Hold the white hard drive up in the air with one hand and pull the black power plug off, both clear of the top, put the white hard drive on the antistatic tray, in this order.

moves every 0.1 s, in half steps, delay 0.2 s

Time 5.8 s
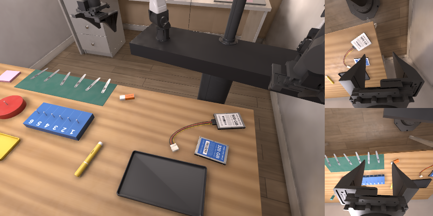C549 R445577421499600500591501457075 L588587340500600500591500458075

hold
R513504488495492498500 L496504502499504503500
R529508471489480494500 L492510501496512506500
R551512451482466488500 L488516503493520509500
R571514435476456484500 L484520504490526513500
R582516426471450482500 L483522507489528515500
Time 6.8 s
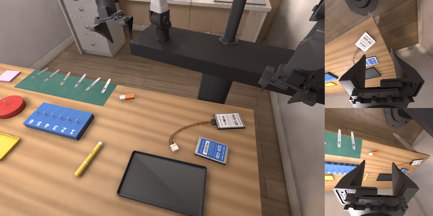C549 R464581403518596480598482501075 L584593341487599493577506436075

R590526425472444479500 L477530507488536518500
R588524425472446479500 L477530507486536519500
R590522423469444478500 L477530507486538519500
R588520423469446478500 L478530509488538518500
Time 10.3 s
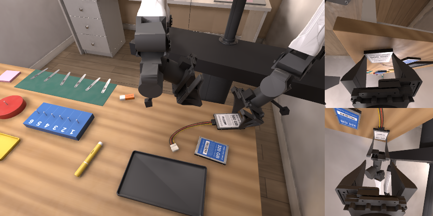C549 R530597346587550503496501600070 L567630346441581497503498400069

R511502500 L483444494499500503500
R512504497501500502495 L479426491
R512504497 L477420490
R510506498503500501494 L475420491
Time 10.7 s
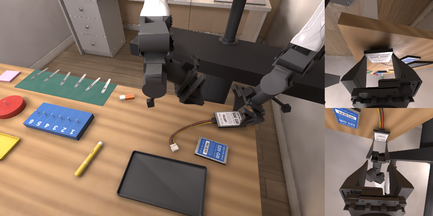C549 R532597346586551504495500600059 L567626347443582498503500400069

R509506501503498501500 L475430493495498504500
R509504501 L479442496
L483460496
R504504500501500502500 L487474494
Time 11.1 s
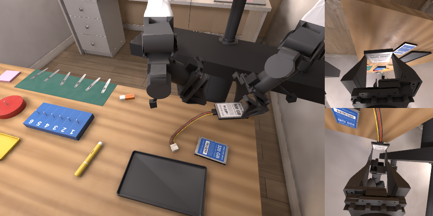C549 R534598345586551505495499600048 L564613346442582497503499400069

hold
hold
hold
hold
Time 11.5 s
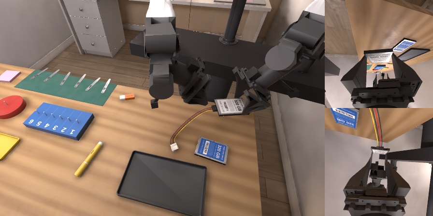C549 R534598345586551505495499600048 L564610347443582497504499400069

hold
hold
hold
hold
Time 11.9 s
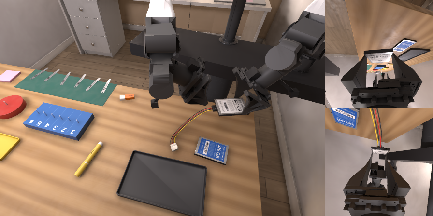C549 R534598345586551505495499600048 L564610347443582497504499400069

hold
hold
hold
R510514503502500499500
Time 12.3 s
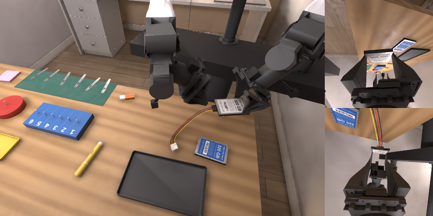C549 R534598345586551505495499600048 L564610347443582497504499400069

R517528504502500499497
R526542505
R531550502503498497500
R533552502
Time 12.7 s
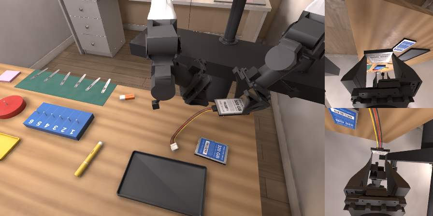C549 R536600345586551505495499600045 L564610347443582497504499400069

R532548504504500498496
R528536506
R523524504
R514516503
